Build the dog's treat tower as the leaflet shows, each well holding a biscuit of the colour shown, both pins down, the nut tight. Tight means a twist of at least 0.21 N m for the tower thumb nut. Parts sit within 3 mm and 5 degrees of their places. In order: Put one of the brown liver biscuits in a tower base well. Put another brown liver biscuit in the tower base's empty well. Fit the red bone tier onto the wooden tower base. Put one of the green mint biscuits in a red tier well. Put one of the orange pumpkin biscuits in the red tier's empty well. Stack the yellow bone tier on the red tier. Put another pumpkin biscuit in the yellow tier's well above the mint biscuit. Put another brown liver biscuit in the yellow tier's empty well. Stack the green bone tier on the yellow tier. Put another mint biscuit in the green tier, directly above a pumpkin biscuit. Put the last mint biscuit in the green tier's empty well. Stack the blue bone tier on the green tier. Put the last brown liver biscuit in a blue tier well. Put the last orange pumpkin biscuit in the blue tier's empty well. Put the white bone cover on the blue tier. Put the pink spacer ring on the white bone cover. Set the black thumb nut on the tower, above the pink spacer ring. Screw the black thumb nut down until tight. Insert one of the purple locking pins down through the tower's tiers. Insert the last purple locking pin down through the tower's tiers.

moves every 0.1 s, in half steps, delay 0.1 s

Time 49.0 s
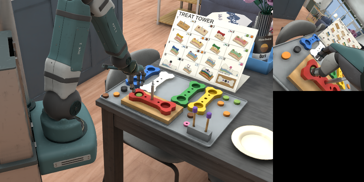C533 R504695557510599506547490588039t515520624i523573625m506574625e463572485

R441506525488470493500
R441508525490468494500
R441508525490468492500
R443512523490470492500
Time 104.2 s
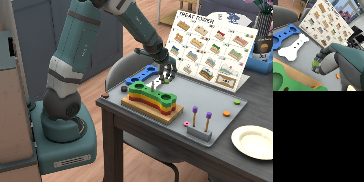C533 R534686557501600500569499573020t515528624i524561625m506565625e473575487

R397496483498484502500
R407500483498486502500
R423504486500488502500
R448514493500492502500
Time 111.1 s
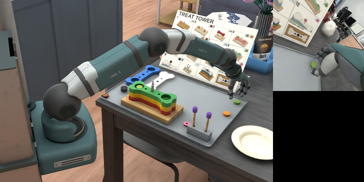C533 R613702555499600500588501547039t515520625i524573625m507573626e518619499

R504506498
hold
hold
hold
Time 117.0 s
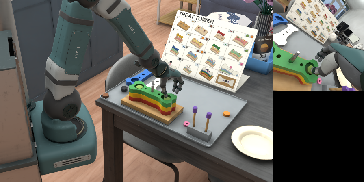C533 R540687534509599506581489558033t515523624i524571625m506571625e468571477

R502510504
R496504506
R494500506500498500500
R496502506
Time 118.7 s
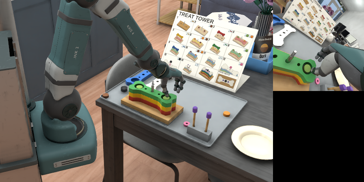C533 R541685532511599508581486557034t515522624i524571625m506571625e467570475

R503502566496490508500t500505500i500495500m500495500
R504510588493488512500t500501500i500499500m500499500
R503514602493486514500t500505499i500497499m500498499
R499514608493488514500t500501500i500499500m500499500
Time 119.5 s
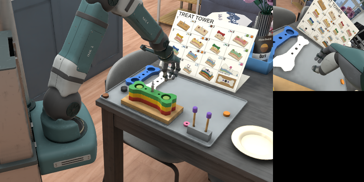C533 R540690570494600500571504570020t515529624i524564625m506565625e479580495

R481518607496490510500m500500501
R479518605496490508500
R477518605496490508500
R475520605496492508500
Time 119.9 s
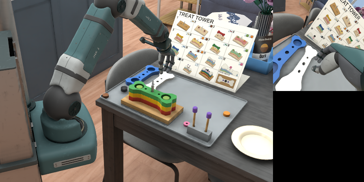C533 R536694592488599494565513575021t515529625i524565625m506565626e483590509

R475522605496492508500
R475520605496494506500
R477518597496496506500
R480518585498496506500
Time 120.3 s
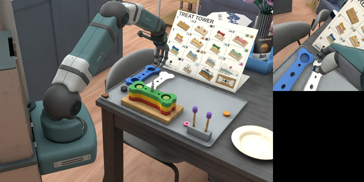C533 R531698614482598488560520578021t515529625i524565625m506565626e485605523

R485522559
R492522532500498502500
R497512514
hold
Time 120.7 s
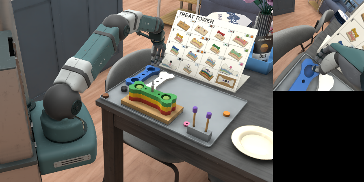C533 R528703625480597486558523578021t515529625i524565625m506565626e485620532

hold
hold
hold
R498514498
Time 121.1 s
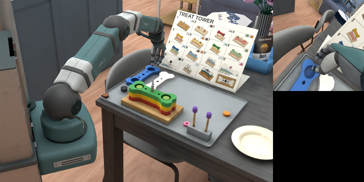C533 R528703625480597486558523578021t515529625i524565625m506565626e485621532

R496526494t500506500i500496501m500494500
R496530494
R498524496t500506500i500495500m500494500
Rt500505500i500493500m500500499
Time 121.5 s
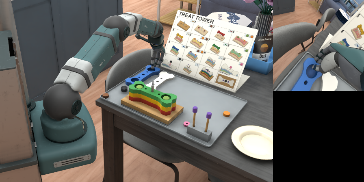C533 R528707625480597486558523578014t515533625i524562626m506561626e485621532

R500506498t500504499i500496499m500497499
Rt501513495i499494497m500494497
Rt502520492i498490496m499490496
Rt502522491i498489496m499490495
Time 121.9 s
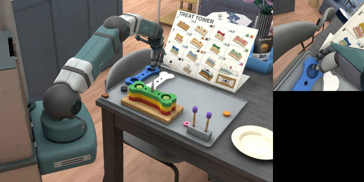C533 R528709624481597487558522578010t515535625i524560626m506559625e486622533

R500500500
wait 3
R500498500
R500480500
R500458498
R502434490500502500500
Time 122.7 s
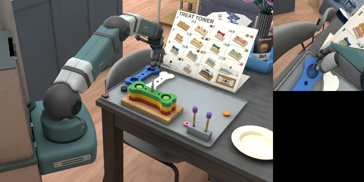C533 R528707624480597487558522578009t515536624i524559625m506559625e485621532

R503418478
R506416458500504500500
R509422440500506500500
R510436424500508500500
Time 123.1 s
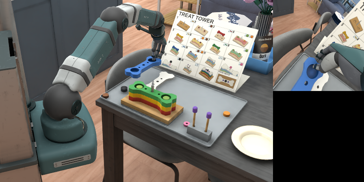C533 R529692620481597488559522578009t515536624i524559625m506559625e484609527

R512448413498508500500
R515456407498510500500
R515458405498510500500
R515460405498512500500
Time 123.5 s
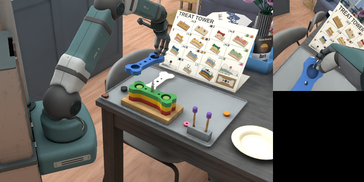C533 R531680602480597490564521574009t515536624i524559625m506559625e481593514

R515460405498512500500
R517460405500512500500
R517460405500514500500
R519466403498514500500
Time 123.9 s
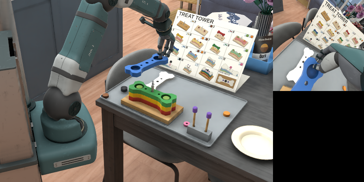C533 R533673585480598492570520569009t515536624i524559625m506559625e477581499

R521474403498514500500
R524494413500514500500
R526514427500514498500
R523526449500510498500
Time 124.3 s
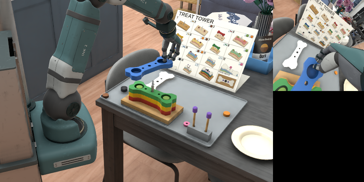C533 R537666565480598495577519561009t515536624i524559625m506559625e472574487

R515526471
R509516486
hold
hold
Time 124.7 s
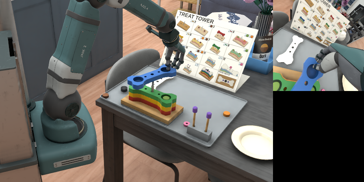C533 R541671556481598496580518557009t515536624i524559625m506559625e472574485

Rt503522491i498489496m500491496
hold
hold
R504500498502504500500
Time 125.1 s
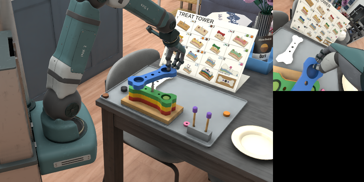C533 R541671556481598496580518557008t515536624i524559625m507559625e473574485

R506504496504506498500
R504514498
R502522500
R500530500
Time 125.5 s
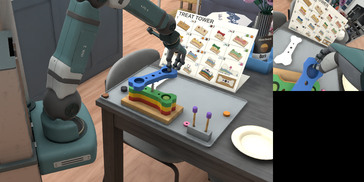C533 R542673555482598499582516555008t515536624i524559625m507559625e473574485

R500534500
R500530500
R500524500
hold
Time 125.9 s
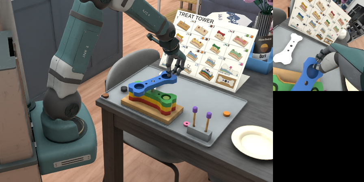C533 R542679556482598498582516555008t515536624i524559625m507559625e475575487

R500504498
hold
hold
hold
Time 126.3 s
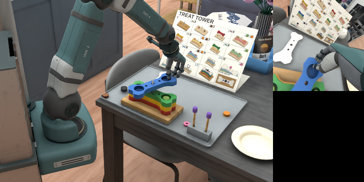C533 R542681555482598498582516555008t515536624i524560625m507559625e476576487

R500510502
R500522502
R500526502500502502500
R502520500498502504500
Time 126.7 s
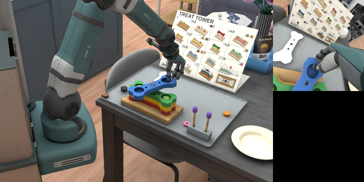C533 R542684555482598498582516555008t515536624i524559625m507559625e477576488

hold
hold
R500500500t504522491m499491497
hold
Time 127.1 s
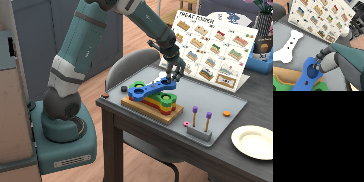C533 R542686555480598498582518554008t515536624i524559625m507558625e478577490

hold
hold
Rt503516494i499491497m499493497
Rt501506498i500497499m500498499
Rt500499500i500501500m500501500
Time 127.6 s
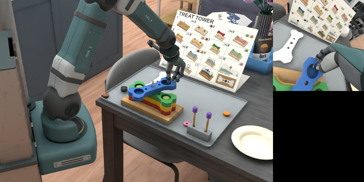C533 R542686555480598498582518554008t516536624i524559625m507559625e478577490

Rt500497500i499504500m500503500
Rt500496500i500505500m500505500
Rt500490500i500510500m500511500
Rt500492500i500506500m500508500
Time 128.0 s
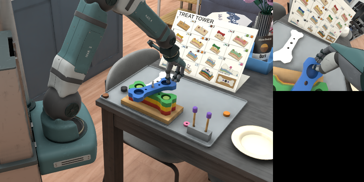C533 R542686555480598498582518554015t515532624i523563625m507562625e479577490

hold
hold
Rm499500500
R500500500502500498500t500495500i500505500m499505500
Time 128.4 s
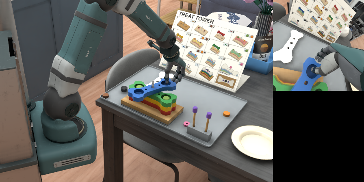C533 R542686555480598498582518554030t515525624i524569625m507569625e479578490

R502502500504498494500t500489500i500511500m500511500
R504504500506496490500m500510500
R508506492507496488500t500493500
R511506481505498488500
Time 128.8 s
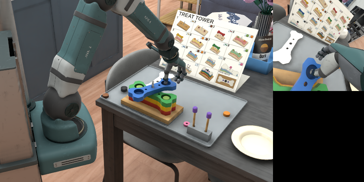C533 R543687556485599500582512556049t515515624i524579626m506579625e478577489

R510502462500498490500
R505500448496498494500
R497500442494500496500
R491500443494498496500
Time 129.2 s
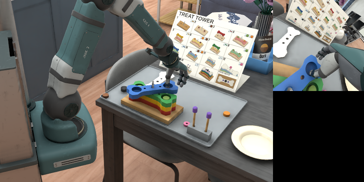C533 R544688547491600500582507557052t515514624i524580625m506580625e477576486

R486500449
R484500459496498498500
R485500469496496498500
R489500477
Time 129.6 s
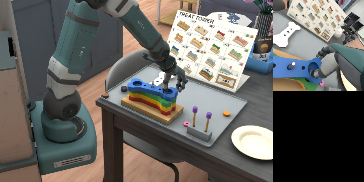C533 R541688537494600497581506558052t515514624i524580625m506580625e473573481

R495500488
hold
R500500500
hold
hold
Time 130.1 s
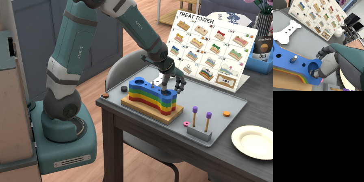C533 R540688535494600496580507559052t515513624i524580625m506580625e471572479

R500478502
R494458508500498500500t500506500i500495500m500495500
R461458518502494500500
R429472529504490502500i500495500m500495500
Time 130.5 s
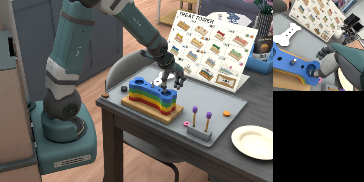C533 R539682536494600497580507560047t515516624i524578626m506578625e469571477

R408484536506488502500t500503500i500498500
R400492539508486502500t500509499i500496499m500496499
R394496543508484502500t500502500i500498500m500498500
R392498545506482504500t500499500i501500500m500499500
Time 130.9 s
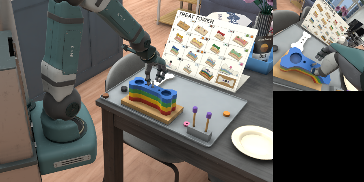C533 R523679542494600500575505566038t515521624i524574625m506574625e459568473

R392498545506480504500i500501500m500501500
R392498545508480504500m500501500
R392498545508480504500
R390500545508478504500
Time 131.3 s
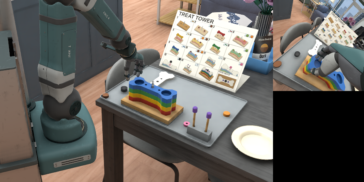C533 R498678552491600504563502578038t515520624i524573625m506573625e453567469

R390508545506478506500
R396520541506480506500
R416552534506484504500
R439582523504488504500
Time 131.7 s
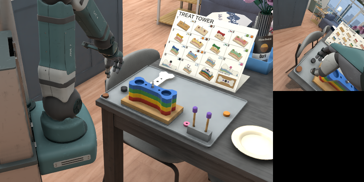C533 R478681560488599506550501586039t515520624i524573625m506574625e451567470

R465596514
R484592505
R494574500
R498550500502500500500
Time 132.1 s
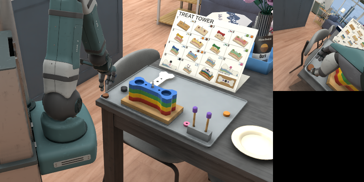C533 R472701562486599507547501588039t515520624i524573625m506574625e456571488

R498524500
hold
hold
R500500500
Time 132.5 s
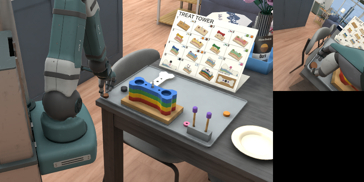C533 R471705563486599507547500588039t515520624i524573625m506574625e458574495

hold
hold
R502510500
R502518498t500505500i500496500m500495500
R500520500
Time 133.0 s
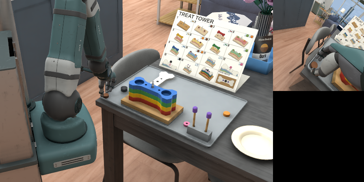C533 R471707562486599507547500588038t515520624i524573625m506574625e458575496

R500516498i500496500m500495500
R500510500t500504500i500496500m500495500
Ri500496500m500495500
Rt500504500m500495500
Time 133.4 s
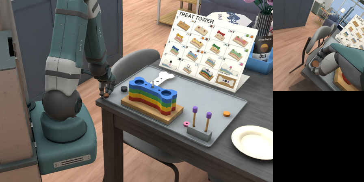C533 R471709562486599508547500588028t515525624i524568625m506567625e459576499

Rt500505500i500496500m500495500
Ri500496500m500495500
Rt500501500i500496500m500500499
Ri500496500m500501499
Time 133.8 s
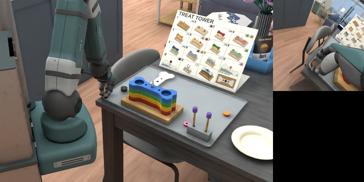C533 R471709562486599507547500588023t515526625i524564625m506562626e459576499

R502502500i500496500
R502482500t500506499i500500499m500497500
R502458498t500508498i500500499
R500428498i500500499m500496500
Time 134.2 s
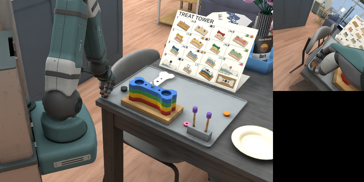C533 R471706563486599507547500588019t515528624i524561625m506562625e459575497

R504408498m500498499
R518406495500506500500t500501501i500498501m500496500
R520440495
Rt500501501i500497501m500497501
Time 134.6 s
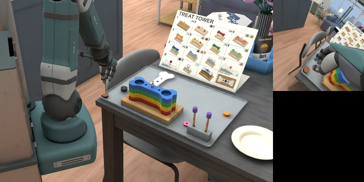C533 R474688562486599508549499587012t515532624i524561625m506558625e454569479

Rt500503500i500495500m500496500
Rt500504500i500495500m500495500
Rt500504500i500494500m500495500
R500500500t500504500i500494500
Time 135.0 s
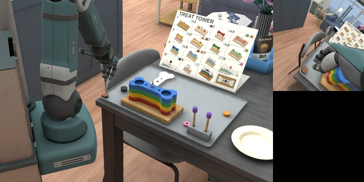C533 R474687562486599508549500587004t515535624i524556626m506553625e453568477

Rt500498500i500499500m500506500
R496506502500496498500t500485500i501518500m500518500
R492512504502492494500t500483500
R490518506502488492500i500514500m500515500
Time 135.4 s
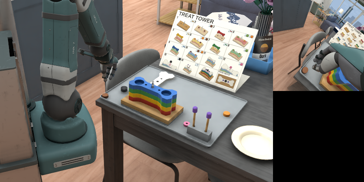C533 R474688562487599508548499588018t516530624i525561626m506562625e453569477

R488520507502486492500i499508499m500508500
R488520507502486490500
R486520507502486490500
R486520507504486490500
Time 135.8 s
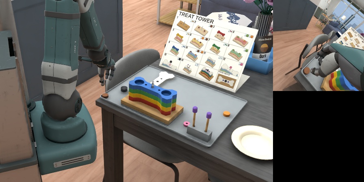C533 R472692564493599509538495592038t516521624i524573625m506573625e454570482

R486522509504486490500
R486522509504486490500
R486524507504486492500
R486526507504488492500
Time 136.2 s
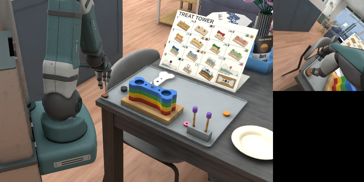C533 R469697566499599511528489596038t516520624i524574625m506573625e455571488

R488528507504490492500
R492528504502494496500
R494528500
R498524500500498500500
